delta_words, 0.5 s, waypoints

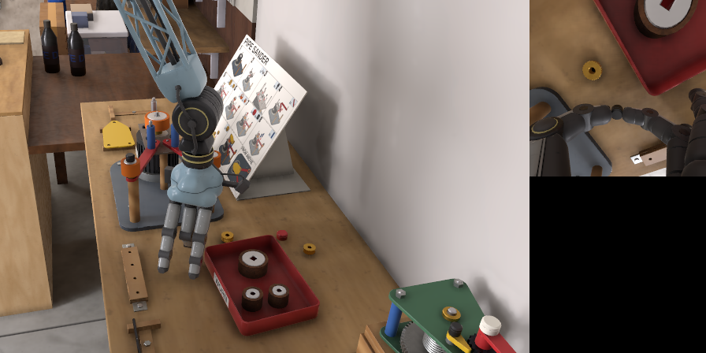R -87 707 941, 0 100 -1, -21 0 -98, 13, tips 0 -20 157, 30 109 169, 0 16 159, -30 110 169. Camera 1572, 4 51 86, 100 -7 0

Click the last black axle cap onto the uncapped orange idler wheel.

R up 115 away 5 ccw 2 close 13t500504498i500488507m500493497r500489507
